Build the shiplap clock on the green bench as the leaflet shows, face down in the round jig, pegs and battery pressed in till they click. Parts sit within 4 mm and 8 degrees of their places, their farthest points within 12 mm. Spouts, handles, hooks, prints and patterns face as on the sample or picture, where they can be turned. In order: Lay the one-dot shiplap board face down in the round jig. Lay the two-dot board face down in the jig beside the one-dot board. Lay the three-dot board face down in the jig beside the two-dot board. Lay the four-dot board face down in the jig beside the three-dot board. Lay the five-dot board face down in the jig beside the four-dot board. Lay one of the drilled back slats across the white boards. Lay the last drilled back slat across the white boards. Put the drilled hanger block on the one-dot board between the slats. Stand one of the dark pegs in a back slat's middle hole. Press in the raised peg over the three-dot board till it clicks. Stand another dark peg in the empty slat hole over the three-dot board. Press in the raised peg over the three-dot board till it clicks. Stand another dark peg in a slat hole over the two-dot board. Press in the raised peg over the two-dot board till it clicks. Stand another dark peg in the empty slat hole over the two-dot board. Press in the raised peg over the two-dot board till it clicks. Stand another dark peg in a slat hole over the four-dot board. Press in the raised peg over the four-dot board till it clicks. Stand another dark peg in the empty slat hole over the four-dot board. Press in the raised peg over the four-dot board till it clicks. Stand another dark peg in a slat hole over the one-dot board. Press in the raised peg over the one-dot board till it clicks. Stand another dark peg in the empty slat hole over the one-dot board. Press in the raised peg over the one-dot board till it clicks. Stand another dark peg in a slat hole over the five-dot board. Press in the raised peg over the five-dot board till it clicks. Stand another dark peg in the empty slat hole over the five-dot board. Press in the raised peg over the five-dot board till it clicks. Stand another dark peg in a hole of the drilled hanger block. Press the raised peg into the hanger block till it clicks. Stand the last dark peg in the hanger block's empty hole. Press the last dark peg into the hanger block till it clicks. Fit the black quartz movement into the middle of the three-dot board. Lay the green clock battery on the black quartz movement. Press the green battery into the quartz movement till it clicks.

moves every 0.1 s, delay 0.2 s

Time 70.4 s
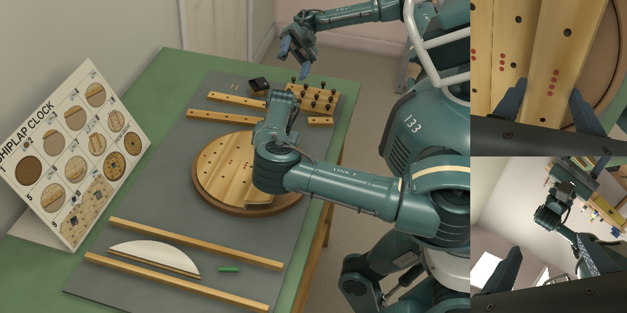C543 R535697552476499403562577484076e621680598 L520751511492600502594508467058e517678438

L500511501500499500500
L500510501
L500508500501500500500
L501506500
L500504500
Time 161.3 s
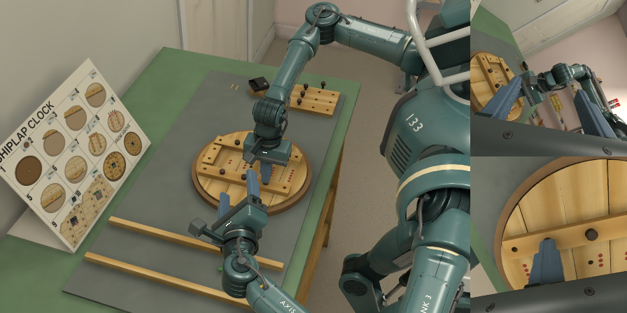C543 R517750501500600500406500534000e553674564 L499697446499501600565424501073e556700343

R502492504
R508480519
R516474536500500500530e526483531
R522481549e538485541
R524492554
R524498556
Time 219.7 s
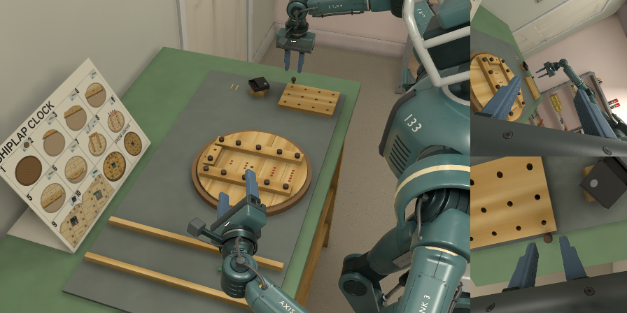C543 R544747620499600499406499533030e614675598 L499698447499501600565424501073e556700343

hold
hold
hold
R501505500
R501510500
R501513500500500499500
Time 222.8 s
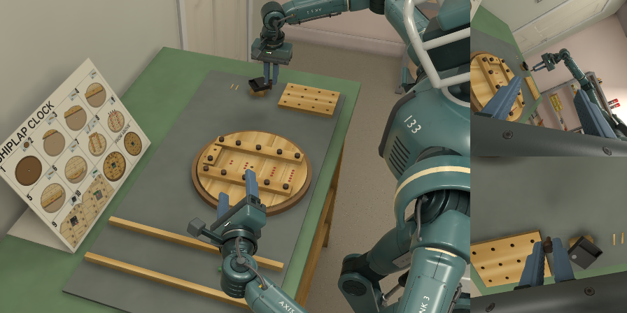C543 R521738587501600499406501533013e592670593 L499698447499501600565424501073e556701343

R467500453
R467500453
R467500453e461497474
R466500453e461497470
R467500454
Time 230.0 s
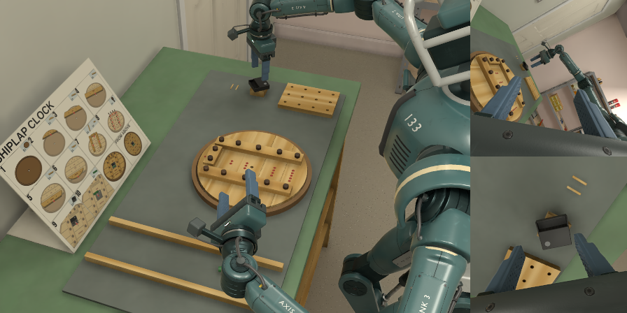C543 R517743611499600499464501593068e588673592 L499698447499501600565424501073e556700343

R500500500
hold
R499504500
R499512500
R499518500
R500519500
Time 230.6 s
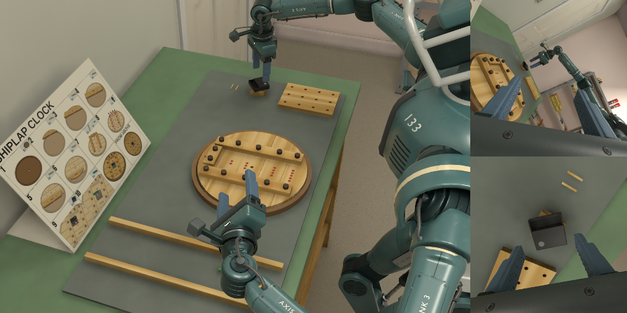C543 R517745613499600500464500593068e588674592 L499698446499501600565424501073e556700343

R500517500
R500515500500501500500
R499510500
hold
hold
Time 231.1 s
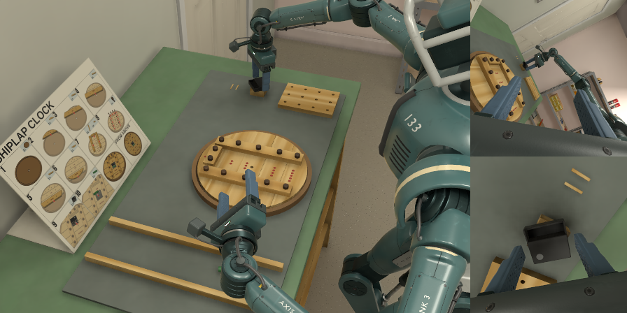C543 R517754613500600500465500594068e586678591 L499698446499501600565424501073e556700343

R501500500500500500495
R501500500
R500500500500500500495
hold
R500500500500500500495
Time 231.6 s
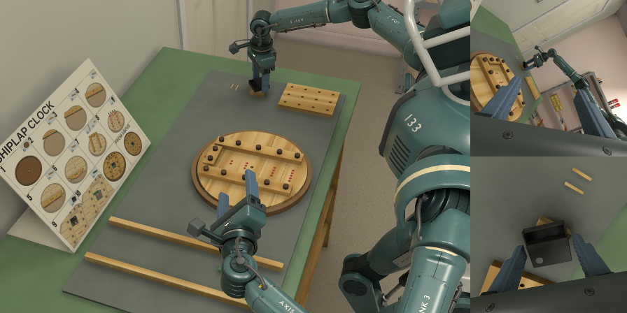C543 R517755613500600500465500594063e586679591 L499698446499501600565424501073e556700343

R500500500
R500500500500500500495
hold
R500500500500500500495
hold
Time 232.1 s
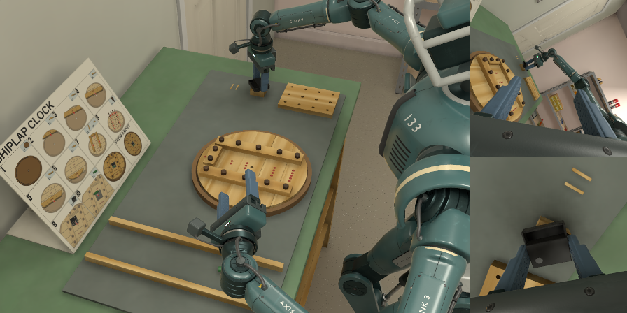C543 R517755613500600500465500594051e586678591 L499698447499501600565424501073e556700343

hold
R500491500
R500480498500499500500
R498469491500498500500
R498465482500495500500e507481502
R497472470499486500500
R496483461499476500500
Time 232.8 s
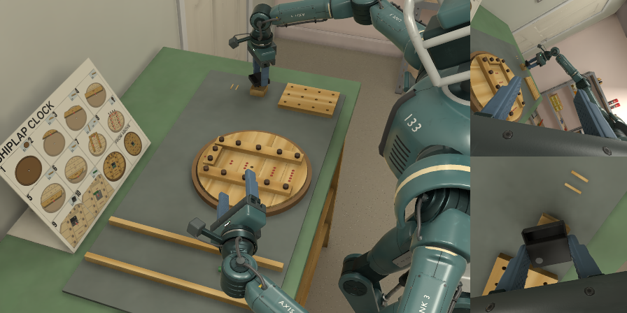C543 R517748611499600500464500593051e588675592 L499698447499501600565424501073e556700343

R495492459500470499500
R495496460500467500500
R496499460500465500500
R496500461500466500500
R496500461500466500500
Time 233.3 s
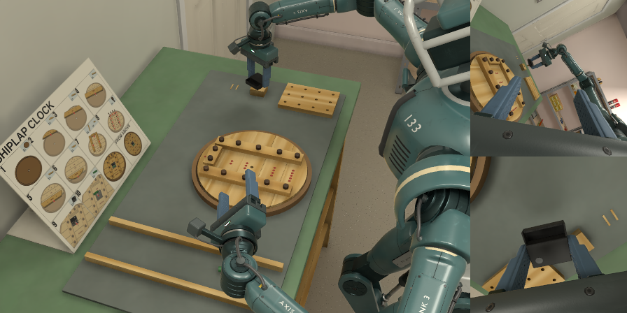C543 R515739592500600500428500569051e589670592 L499698447499501600565424501073e556700343

R496500461500466500500
R496500461500466499500e488496494
R496500461499466499500e487494493
R496500461499466500500
R497501462500466500500
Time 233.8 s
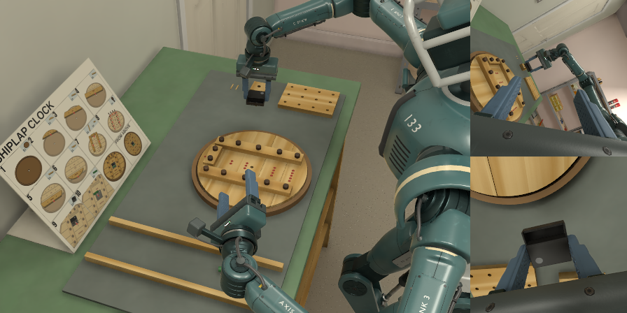C543 R513739569500600500400500506051e583669589 L499697447499501600565424501073e556700343

R496500461500466500500
R496500461500466500500
R496500461500466500500
R497500461500466500500
R496500460500466500500
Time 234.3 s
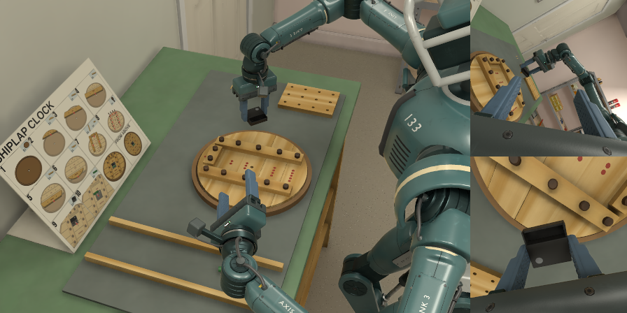C543 R511739550500600500413500451051e576669585 L499698447499501600565424501073e556700343

R496502460500467500500
R495505457499471500500e476500479
R495508457499478500500
R497515469500488500500
R499520483500496500500
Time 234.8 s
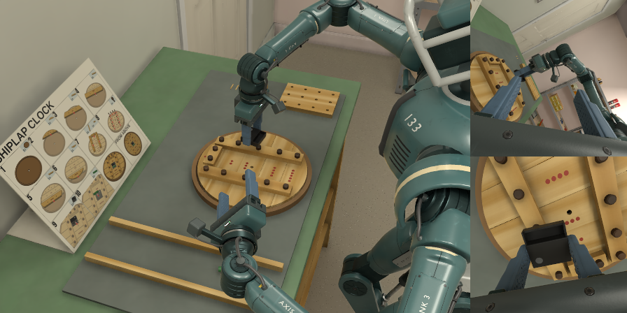C543 R509740529500600500456500410051e565669577 L499698447499501600565424501073e556700343

R500514495
hold
R500500500
hold
R500501500
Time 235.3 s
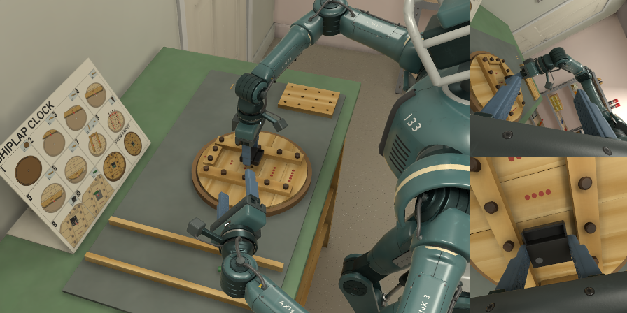C543 R508747520500600500466500406051e559672571 L499698447499501600565424501073e556700343

R500507500
R500513500
R500516500
R500515500
R500513500
R500509500
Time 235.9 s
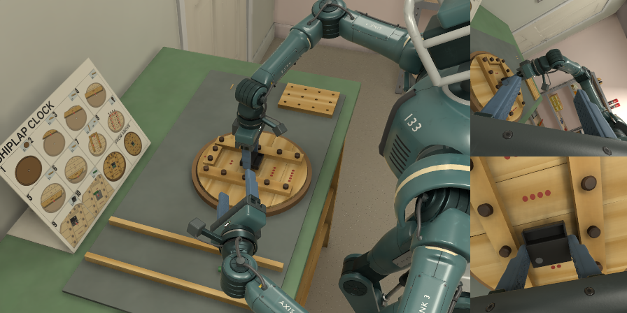C543 R508751520500600500466500406051e559674571 L499698447499501600565424501073e556700343

R500505500
hold
hold
R500501501500500500510
R500501501500500500508
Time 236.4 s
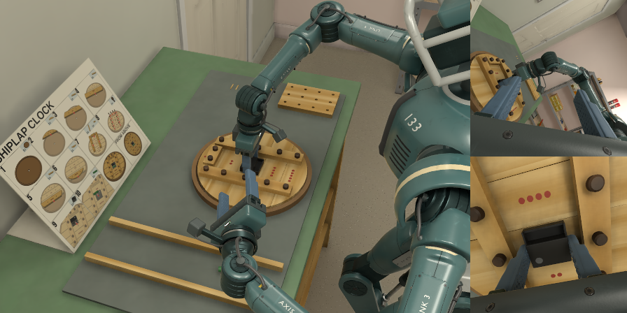C543 R508755520500600500466500406051e558676571 L499698446499501600565424501073e556700343

hold
hold
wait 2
R500489500 L499510500496502502489
R500478502 L499520501491504504500
R503470511 L499524501485507507500
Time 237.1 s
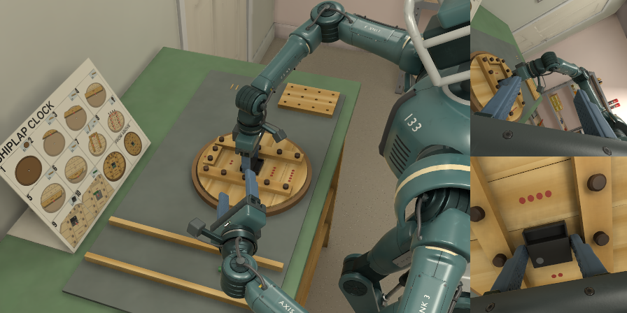C543 R508756520500600500466500406059e558677571 L499698446499501600565424501073e556700343

R508468522 L500526500480510509500
R512470534 L499526499477511511500
R514474540e529487524 L499526499476511511500
R514478542e531489523 L499526498476511511500
R515480543e533492522 L498526497476511511500
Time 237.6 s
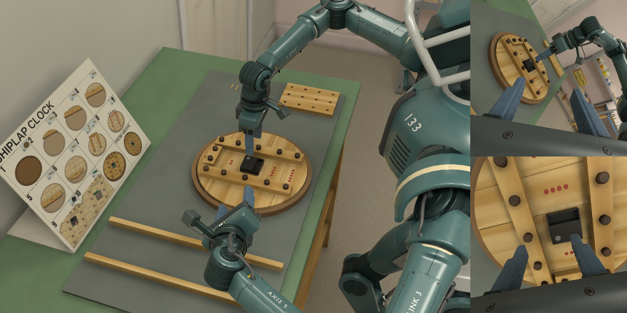C543 R511741529500600500466500406059e566670578 L498710446511530595576436512062e550699346

R515482543e532495519 L498525496476511511500
R514483542 L498525496476511511500
R512486533 L497524495476511511500
R508489524 L496524495476511511500
R504495513 L496524494476511511500
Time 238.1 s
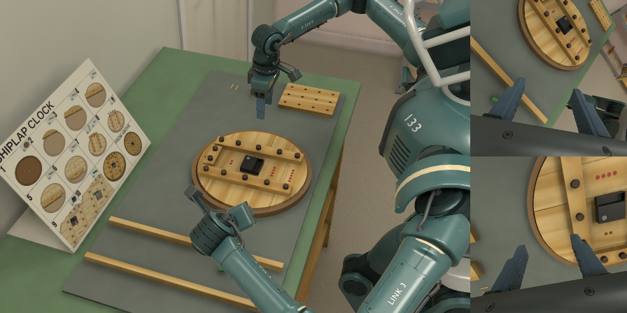C543 R519730551500600499467499406059e583666589 L497724444518570569590459518062e539698354

R501499505 L496524494476511511500
L496523494476511511500
R500500500 L496522494476511511500
L496524495477511511500
L495527496479510510500
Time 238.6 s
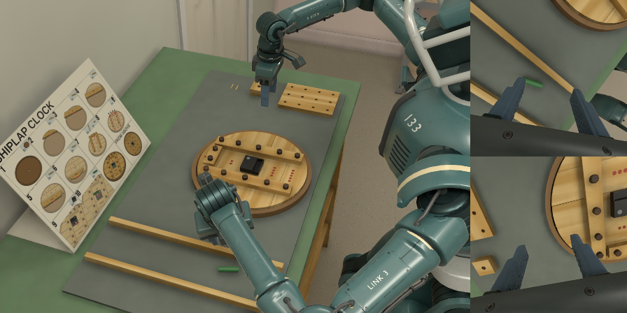C543 R521728558500600499467499406059e588666591 L495736441511595529598485511062e530697364

L497528497487507506500
L499527499495503502500
L500517499499500500500
L500507500
hold
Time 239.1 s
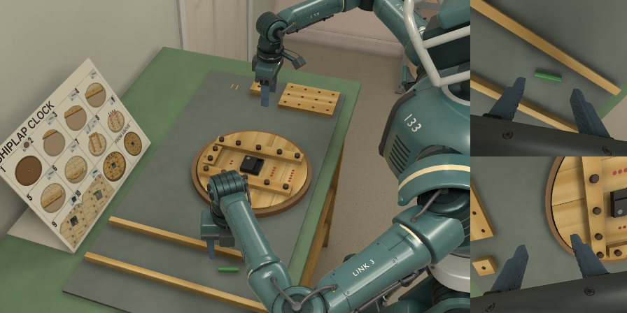C543 R521728558500600499466499406059e588666591 L493750439500600499600500499062e525699372

hold
L500507499
L500514499
L500516499
L500514500501501500500
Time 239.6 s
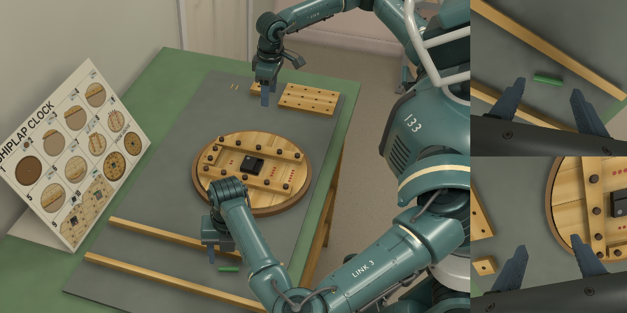C543 R521727558500600499466499406059e588666591 L493754439500600499600500499062e525700372

L500512500
L500510500
L500506500
hold
hold
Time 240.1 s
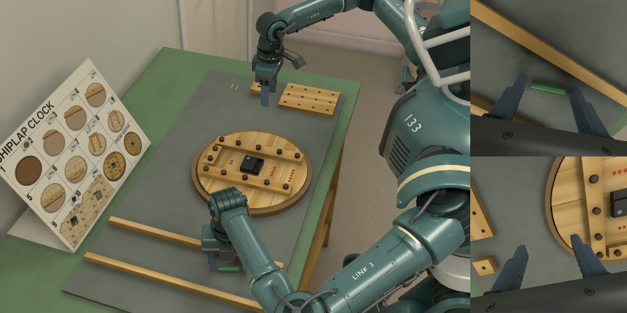C543 R521728558500600499466499406059e588666591 L493760439500600499600500498062e526703372

L500500500500500500460
L500500500500500500460
L500500500500500500460
L500499500500500500460
L500500500500500500490
L500500500500500500490
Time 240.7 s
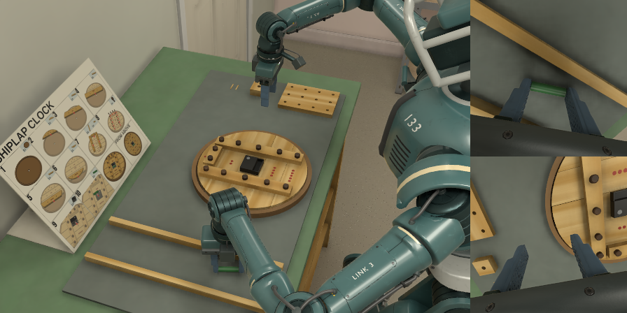C543 R521728558500600499466499406059e588666591 L493761439500600499600500498046e526703372

L500500500500500500490
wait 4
R505500507 L500490500
R511500516 L500480501
R518500525 L501469507500499500500
R522500531 L504464515500497500500
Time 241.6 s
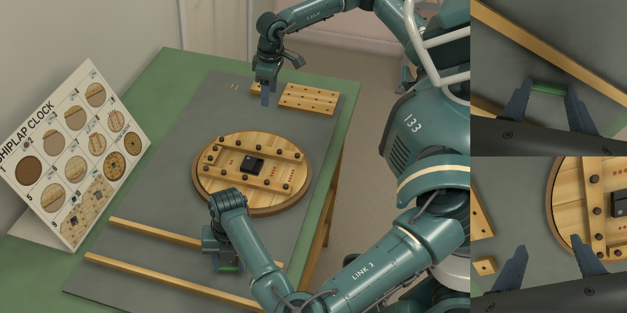C543 R522728559500600499466499406059e589666592 L493759439500600500600500498045e526703372

R524500534 L507469529500490500500
R524500533 L510480541499483500500
R520500527 L511490547500478500500
R514500520 L511495548500475500500
R507500511 L511499548500474500500
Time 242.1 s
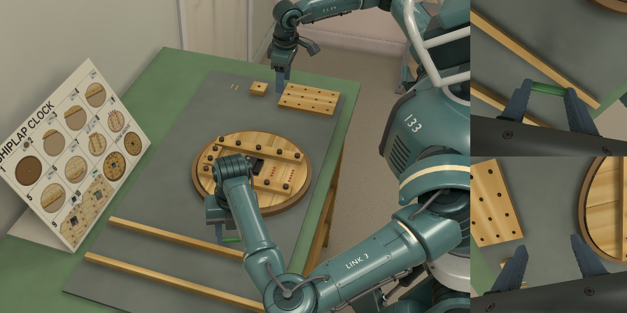C543 R533727574500600499467499406059e605670597 L496744450500600499599500512045e520699381

R502500504 L511500549501474500500
R500500500 L511500548501475500500
L512500548501474500500
L512500548500474500500e498492544
L511500548500474500500e500489544
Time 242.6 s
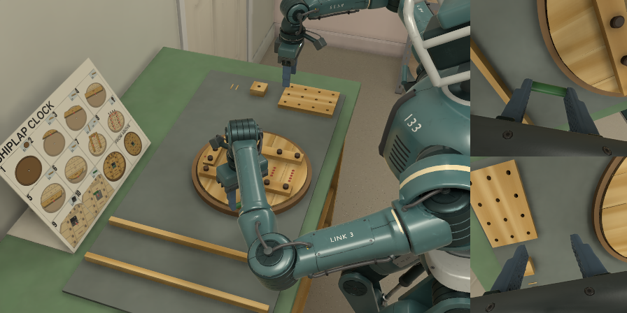C543 R537727580500600499467499406059e610671597 L502743476500600499583500555045e516702404

L511500547500475501500
L512501548501475501500
L512502548501478500500
L511505545501482500500
L508510534500490500500
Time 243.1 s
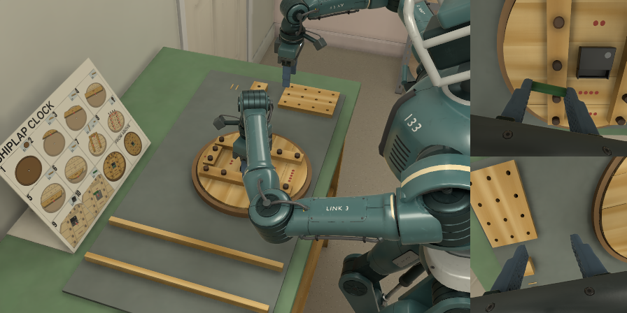C543 R537727580500600499467499406059e610671597 L508743502499600499549501587045e518699429

L504513520500496500500
L501510508
L501504502
hold
hold
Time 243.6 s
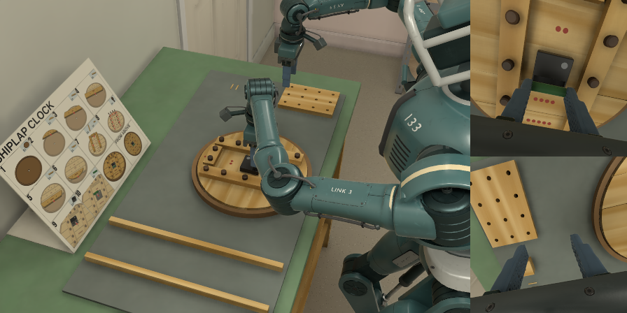C543 R537727580500600499467499406059e610671597 L512748517500600499533501595045e524699444

L499504499
L499508499
L499508499
L500506500
L500505500
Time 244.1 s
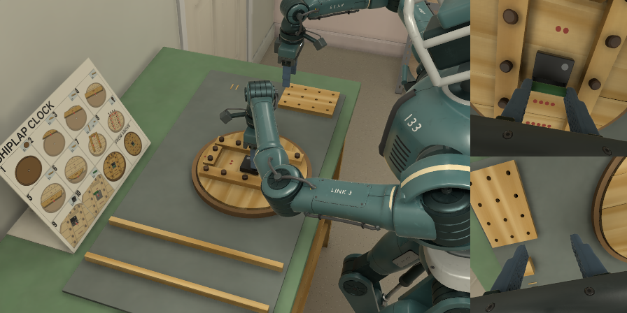C543 R537727580500600499467499406059e610671597 L512750517500600499533501594045e524700444

L500505500
hold
L500501500500500500510
L500501500500500500509
hold
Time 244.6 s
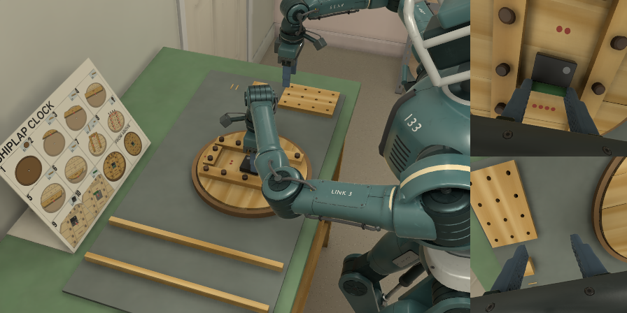C543 R537727580500600499467499406059e610671597 L511752517500600499533501594045e524701444

hold
L500499500
L500495500
L500491500
L500492500
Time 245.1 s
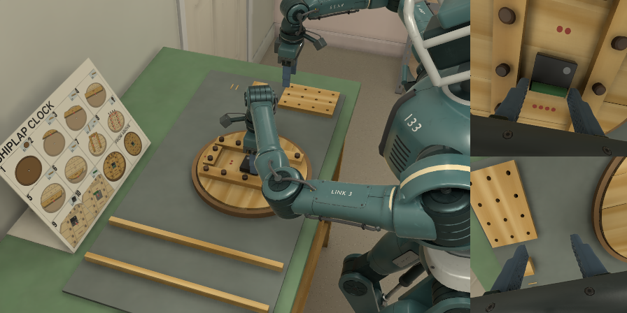C543 R537727580500600499467499406059e610671597 L511752517500600499533501594054e524701444

L500495500
hold
hold
L500500500500500500470
hold
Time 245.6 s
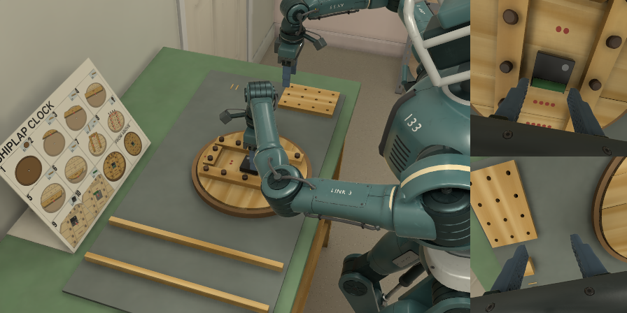C543 R537727580500600499467499406059e610671597 L511750517500600499533501594054e524700444

hold
hold
hold
hold
L500501500
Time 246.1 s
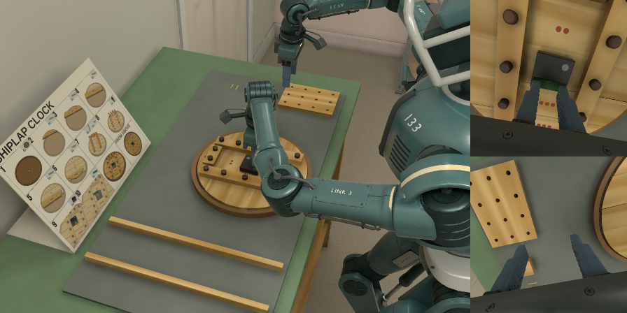C543 R537727580500600499467499406059e610671597 L511750517500600499533501594024e524700444

L500506500
L500511500
L500514500
L500516500
L500516500
hold
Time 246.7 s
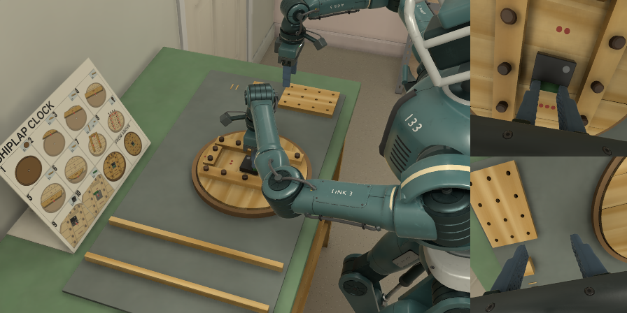C543 R537727579500600499467499406059e610671597 L511752517499600500533501594024e524701444

R499501501
hold
L500511500
L500501500
L500489499
L498472492
L496460483
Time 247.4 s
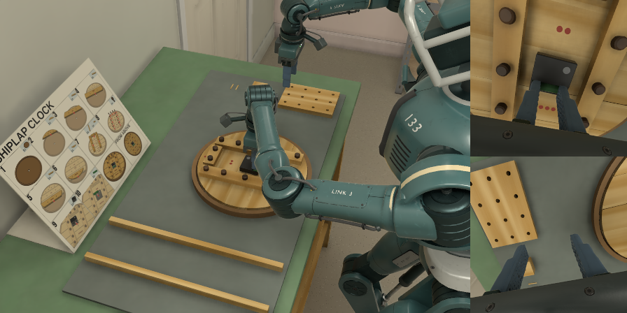C543 R537728580500600499467499406059e610671597 L511752517499600499533501594024e524701444

L492466469
L489476458500500500540e482488460
L487485451500500499540e483490452
L488491449499500499540e486486450
L488494449499500499540e491490449
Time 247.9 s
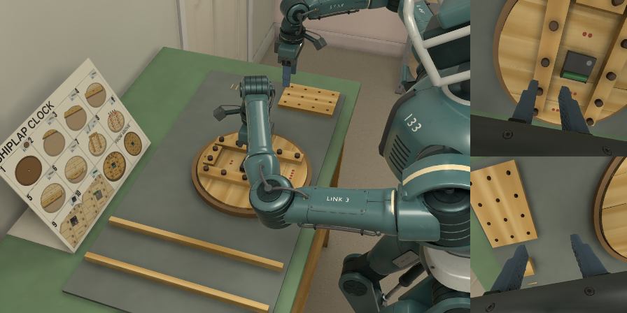C543 R537727580500600499467499406059e610671597 L508736502499600500533500595034e517695432

L487494449500500500533e495493451
L487495449e500499451
L487495449e503499453
L488495449
L488495448
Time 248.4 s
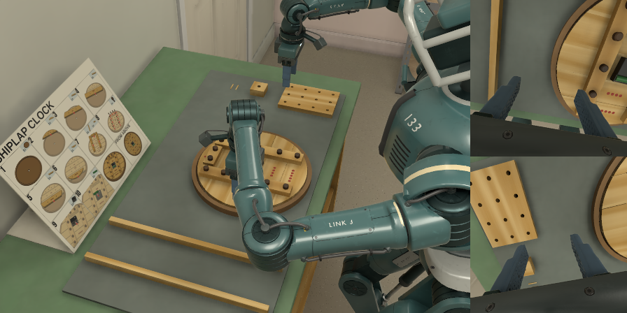C543 R537727580500600499467499406059e610671597 L501733475499600500533500594079e513691405

L488495449
L487496449
L486495448
L487495450
L487495450
